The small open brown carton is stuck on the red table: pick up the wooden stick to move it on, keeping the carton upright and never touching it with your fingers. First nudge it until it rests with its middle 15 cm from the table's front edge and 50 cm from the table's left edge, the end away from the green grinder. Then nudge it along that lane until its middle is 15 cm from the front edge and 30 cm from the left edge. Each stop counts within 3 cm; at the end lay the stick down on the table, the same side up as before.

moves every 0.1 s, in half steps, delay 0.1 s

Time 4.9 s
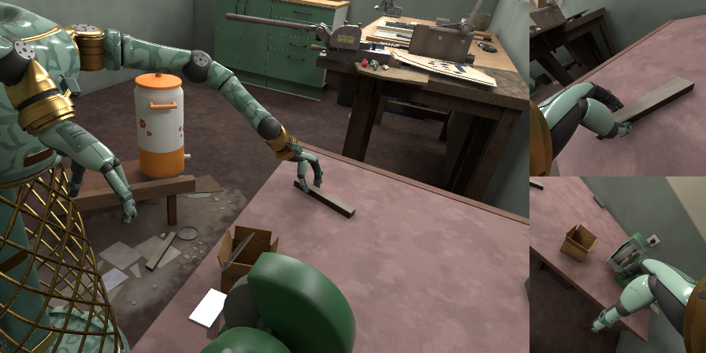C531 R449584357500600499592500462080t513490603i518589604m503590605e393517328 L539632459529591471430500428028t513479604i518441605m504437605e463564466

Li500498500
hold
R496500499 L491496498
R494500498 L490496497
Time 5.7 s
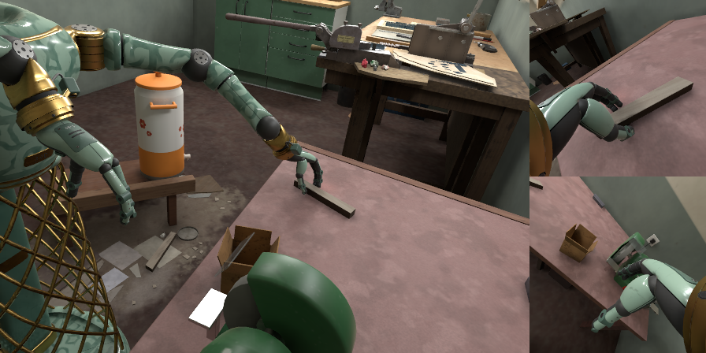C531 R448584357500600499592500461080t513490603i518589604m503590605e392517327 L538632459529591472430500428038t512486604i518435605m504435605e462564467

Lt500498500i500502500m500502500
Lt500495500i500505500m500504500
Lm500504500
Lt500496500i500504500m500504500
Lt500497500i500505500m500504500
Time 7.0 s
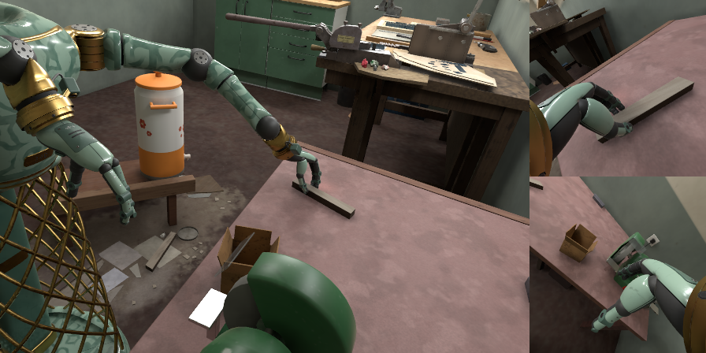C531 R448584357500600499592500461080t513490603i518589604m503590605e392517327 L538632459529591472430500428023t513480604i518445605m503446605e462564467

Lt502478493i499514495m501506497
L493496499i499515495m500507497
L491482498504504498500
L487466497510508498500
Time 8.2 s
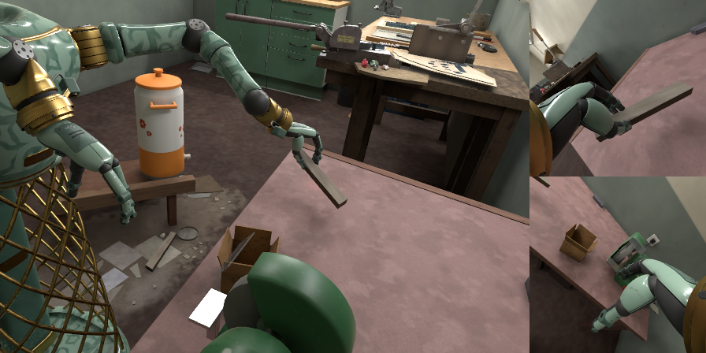C531 R448584357500600499592500461080t513490603i518589604m503590605e392517327 L534610451530595492416522450019t512478604i517446605m503446605e460548473

L483448462529522493500
L481450460528524495500
L480452459528524495500
L478454461528524495500
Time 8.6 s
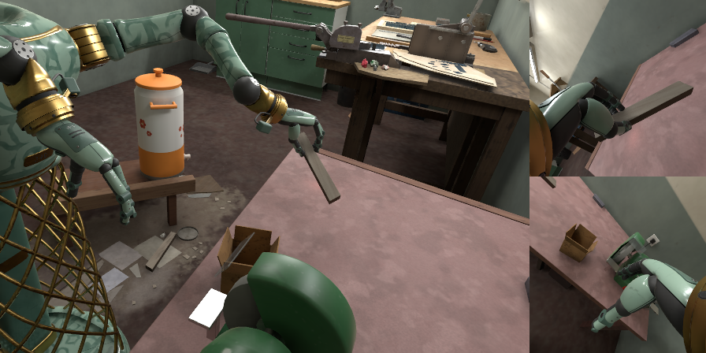C531 R448584357500600499592500461080t513490603i518589604m503590605e393517327 L530597442535593509410536475019t512478604i517446605m503446605e459541471

L478456461528524495500
L478458461526522494500e501482480
L478460458528522492500
L478462458529524493500
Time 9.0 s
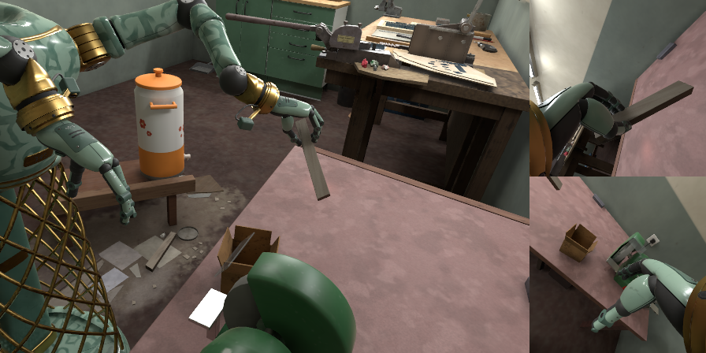C531 R448584357500600499592500461080t513490603i518589604m503590605e393517328 L527589435540589520409542497019t512478604i517446605m503446605e458536468

L477464457528524495500
L475466455528522495500
L474470454528522495500
L474474454528524495500
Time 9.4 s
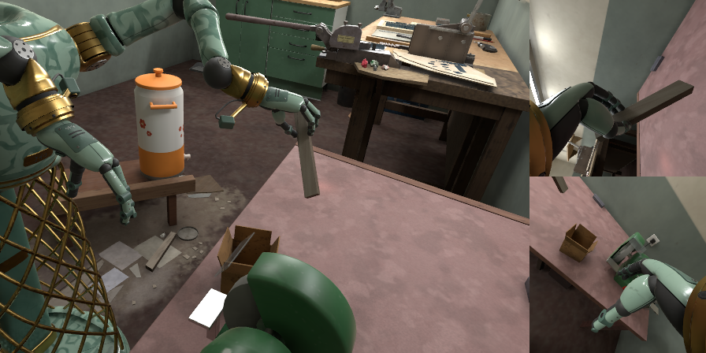C531 R448584357500600499592500461080t513490603i518589604m503590605e393517328 L522579425550580532414544525019t512478604i517446605m503446605e457530463

L473478451526524494500
L472484447526524494500
L470488446529524493500
L468490444529522493500e498492456
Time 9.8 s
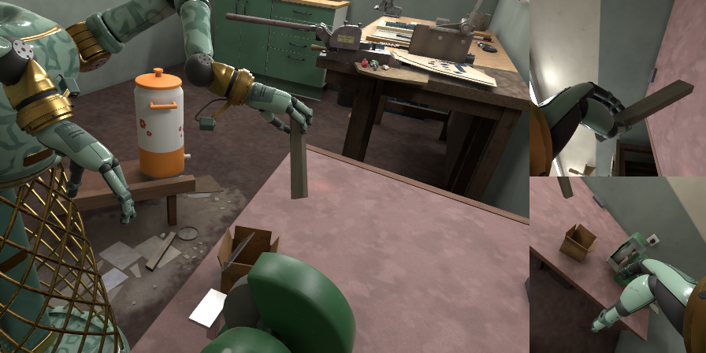C531 R448584357500600499592500461080t513490603i518589604m503590605e393517328 L517574414560570538422540548019t512478604i517446605m503446605e456525456

L468494442528522495500e498496456
L467498440528524495500
L467500440528524495500
L467502440526524494500
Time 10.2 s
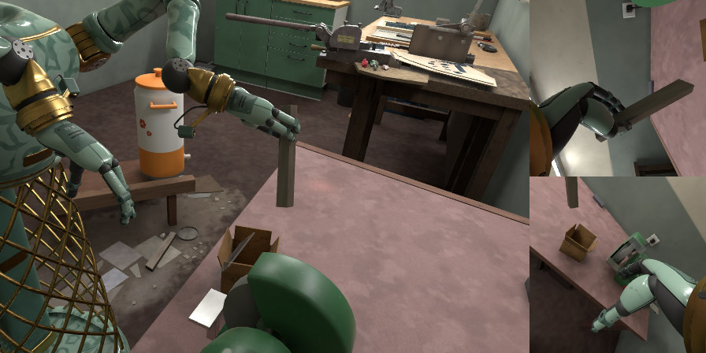C531 R448584357500600499592500461080t513490603i518589604m503590605e393517328 L511573401570558542434529569019t512478604i517446605m503446605e455523446

L467502440526524494500
L467502440528524495500
L467500440528522495500
L468500442526522494500e489508457
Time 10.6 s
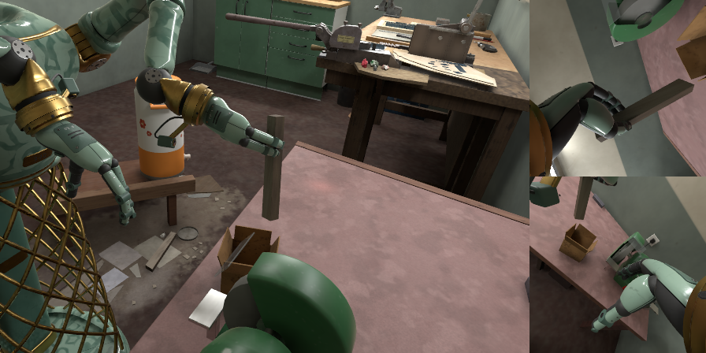C531 R448584357500600499592500461080t513490603i518589604m503590605e393517328 L505573388579546540449515584019t512478604i517446605m503446605e451521435

L470502449525522495500
L477502457521518497500
L482500469515514497500
L485500477511510496500
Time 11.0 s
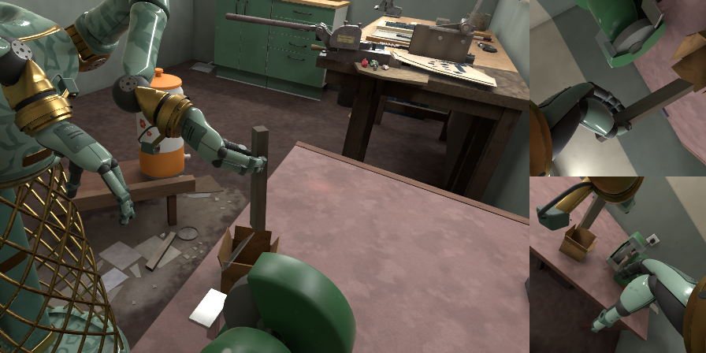C531 R448584357500600499592500461080t513490603i518589604m503590605e393517328 L500573377586537535461501592019t512478604i517446605m503446605e448522426

L491500489507506498500
L496500499
hold
hold
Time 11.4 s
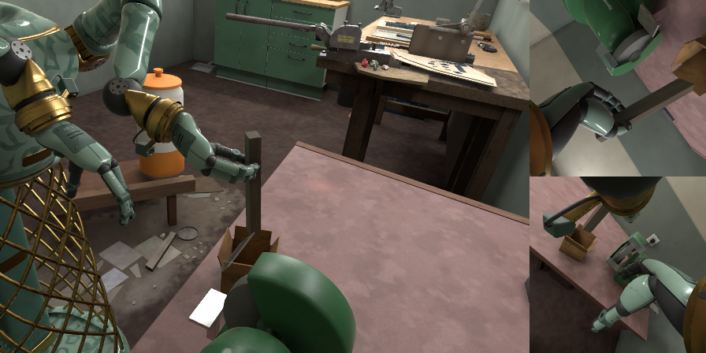C531 R448584357500600499592500461080t513490603i518589604m503590605e393517328 L497573372589533533467494594019t512478604i517446605m503446605e447522424

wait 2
L500500506
L502502507
L502502507
hold
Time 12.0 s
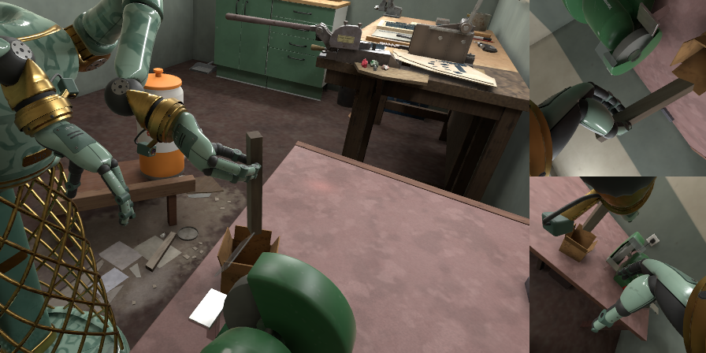C531 R448584357500600500592500461080t513490603i518589604m503590605e393517328 L498573372589533533467495594019t512478604i517446605m503446605e447522424

hold
Lt501480493m501506498
hold
L499516502
L499536502500498500500
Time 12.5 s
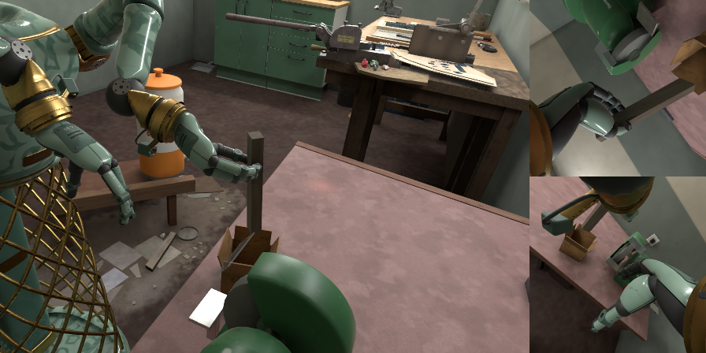C531 R448584357500600499592500461080t513490603i518589604m503590605e393517328 L498573373589533533467495594019t512478604i517446605m503446605e447522424

L499556504499494502500
L497568503497494500500
L497574503
L499570504
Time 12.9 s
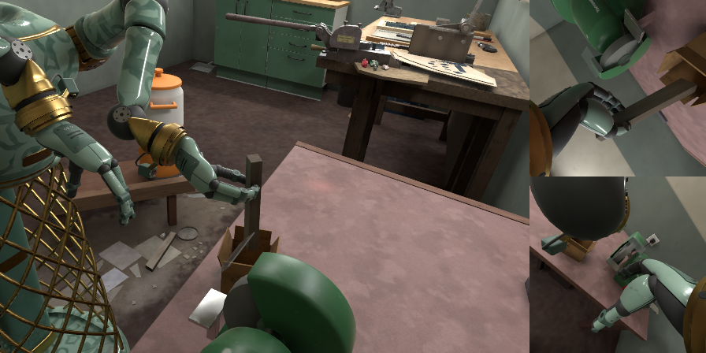C531 R448584357500600499592500461080t513490603i518589604m503590605e393517328 L498585373587534535464495593019t512478604i517446605m504445605e449529419

L504558508e516548490
L508542515
L515524523
L519508527
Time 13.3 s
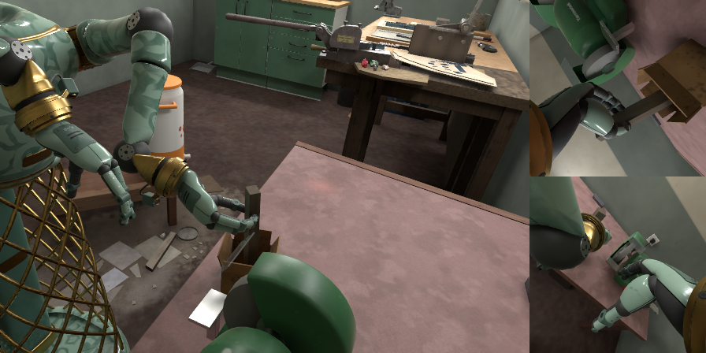C531 R448584357500600500592500461080t513490603i518589604m503590605e393517328 L499597374587533535464496593019t512478604i517446605m504445605e452538417

L525500532
L530498536502502501500
L532498540
L533500544500502500500t503480494
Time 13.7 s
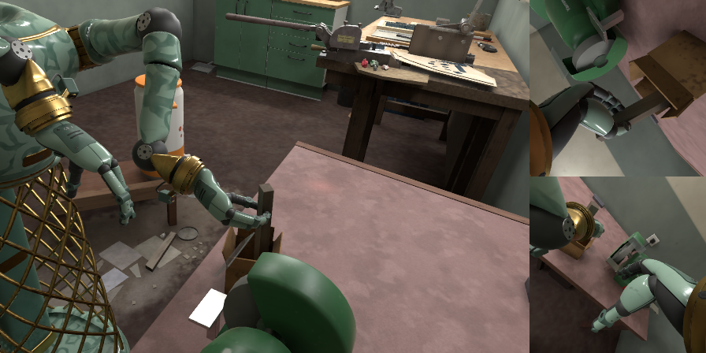C531 R448584357500600499592500461080t513490603i518589604m503590605e393517328 L505599380588534535465495593019t512477604i517446605m504445605e455538421

L536500544
L536498544
L536498544500502500500e517504538
L535500543e518508541
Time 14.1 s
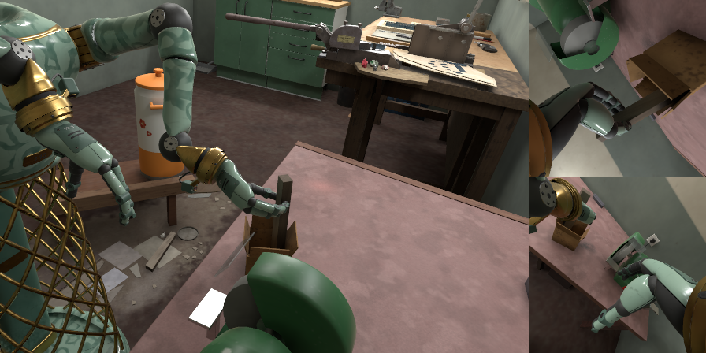C531 R448584357500600499592500461080t513490603i518589604m503590605e393517328 L513599389588534534466495594019t512478604i517446605m504445605e458536428

L536500544e514508536
L535498543500502500500
L528498535
L519498527
